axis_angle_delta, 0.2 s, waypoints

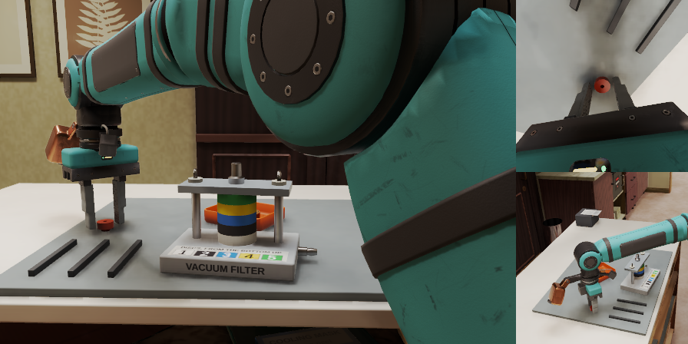R 944 114 32, 0 0 -100, -22 97 0, 38. Base. Camera 219 211 231, 87 -47 -17, -47 -88 0

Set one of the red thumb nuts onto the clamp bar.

position: 0.0 0.0 -0.4; rotation: 0.66 -0.55 -0.52 0.2
base: 0.1 0.0 0.0
